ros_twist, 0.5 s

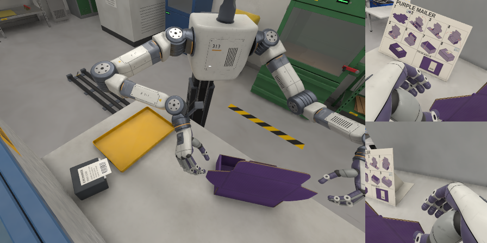R 598 -177 1103, 42 65 -64, 85 -53 1, 39, tips 15 20 124, 21 74 125, 4 74 125, -12 75 122, -28 77 109. L 732 218 1101, -8 -76 -64, -100 8 2, 39, tips 15 -20 125, 21 -74 126, 4 -75 126, -13 -75 122, -27 -77 109. Base. Camera 889 -336 1663, -65 15 -74, 14 99 8

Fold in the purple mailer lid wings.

right_twist: {linear: {x: 0.004, y: 0.005, z: 0.000}, angular: {x: 0.05, y: 0.01, z: -0.04}}
right_gripper: {position: 0.039}
right_thumb: {thumb_x: 0.000, thumb_y: 0.000, thumb_z: 0.000}
right_index: {index_x: 0.000, index_y: 0.000, index_z: 0.000}
right_middle: {middle_x: 0.000, middle_y: 0.000, middle_z: 0.000}
right_ring: {ring_x: 0.000, ring_y: 0.000, ring_z: 0.000}
right_little: {little_x: 0.000, little_y: 0.000, little_z: 0.000}
left_twist: {linear: {x: 0.006, y: -0.014, z: 0.003}, angular: {x: -0.05, y: -0.01, z: -0.01}}
left_gripper: {position: 0.040}
left_thumb: {thumb_x: 0.000, thumb_y: 0.000, thumb_z: 0.000}
left_index: {index_x: 0.000, index_y: 0.000, index_z: 0.000}
left_middle: {middle_x: 0.000, middle_y: 0.000, middle_z: 0.000}
left_ring: {ring_x: 0.000, ring_y: 0.000, ring_z: 0.000}
left_little: {little_x: 0.000, little_y: 0.000, little_z: 0.000}
cmd_vel: {linear: {x: 0.000, y: 0.000}, angular: {z: 0.000}}
